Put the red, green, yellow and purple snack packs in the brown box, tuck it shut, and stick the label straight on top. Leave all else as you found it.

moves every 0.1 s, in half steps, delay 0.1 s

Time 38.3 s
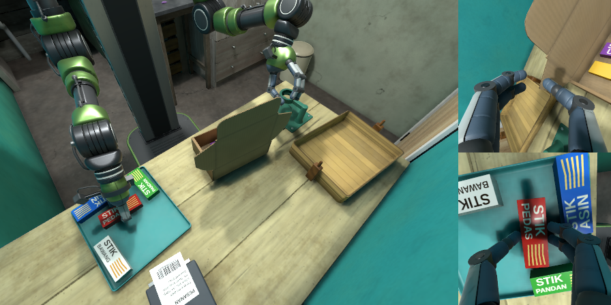C555 R429652302479597485438498578040t500470645i512528647m488528646e387591399 L548602369519549415435571527026t500522646i512479646m488479646e487590465

R497480501t500502500i500498500m500499500
R501458503500498500500t500506499i500496499m500497499
R510434510500494500500t500511497i500494498m500494498
R526424523500486500500i500493498
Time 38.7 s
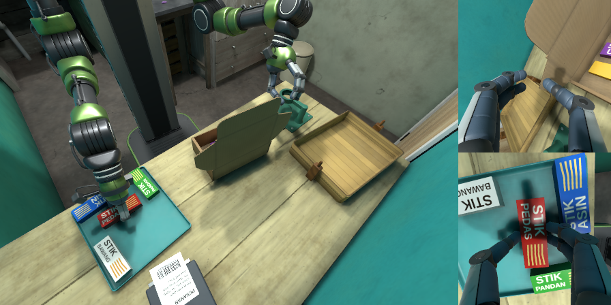C555 R429650302479597485438499578039t500470646i512526647m488526647e387591399 L548602369519549415435571527026t500522646i512479646m488479646e487590465

R549434544500474500500t500510497i500492497m500492498
R572452561499462497500i500491498
R586468573499454497500t500509498
R590474578501452498500
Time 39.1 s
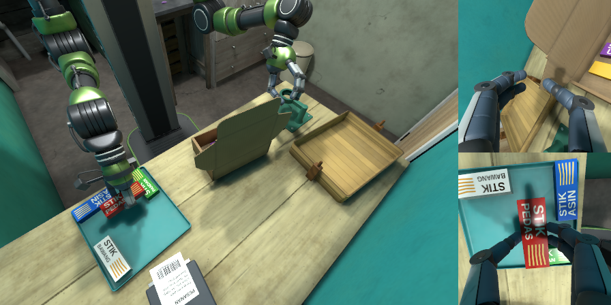C555 R436639307481597482429499570036t500473645i512526647m488526646e387591402 L548601369519549415435571527026t500522646i512479646m488479646e487590465

R592476579501452498500
R592476579502452496500
R592476579500450496500
R591476580500450496500
